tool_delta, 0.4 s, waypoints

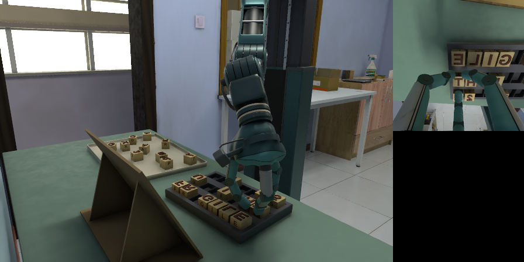R 113 280 504, 4 100 4, -20 -3 98, 34, tips 0 -16 152, 14 8 153, -38 22 153. Base. Camera 332, 0 27 96, 100 -1 0

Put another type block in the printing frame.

R524640488502502521500t500500499i500500500m500500500 B500500500
